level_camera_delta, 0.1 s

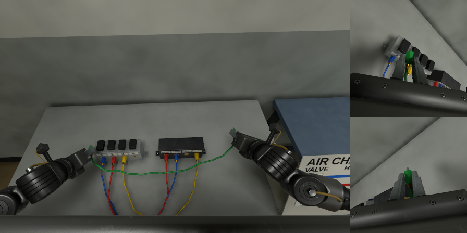R 231 574 323, -20 59 78, 91 41 -7, 16. L -322 601 259, 11 70 71, 87 -42 28, 16. Base. Head 0 55. Camera 788, 0 82 57, 100 0 0

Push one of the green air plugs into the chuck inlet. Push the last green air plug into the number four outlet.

R466529458496491501484 L527516478495509500484 E499500
